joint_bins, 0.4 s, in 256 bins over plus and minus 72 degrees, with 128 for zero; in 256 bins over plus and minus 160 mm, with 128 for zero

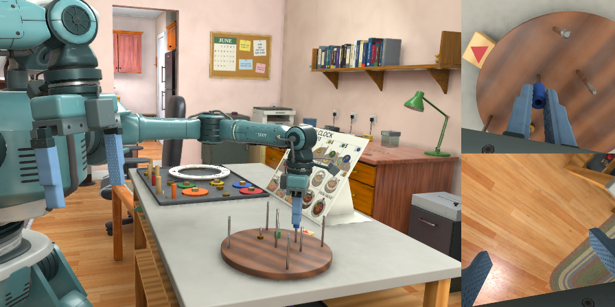R joints 140 51 -109 118 -60 92 -117, 363 -199 283, 12 0 -99, 0 100 0, 110. L joints 87 52 -86 75 -92 91 27, 539 366 85, 0 0 -100, 7 -100 0, 14. Torso joints 323. Base. Camera 718 -620 424, -34 92 -17, 94 35 3

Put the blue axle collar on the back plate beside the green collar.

128 128 128 128 128 128 128 255 122 128 127 127 126 121 128 0 128 128 128 128
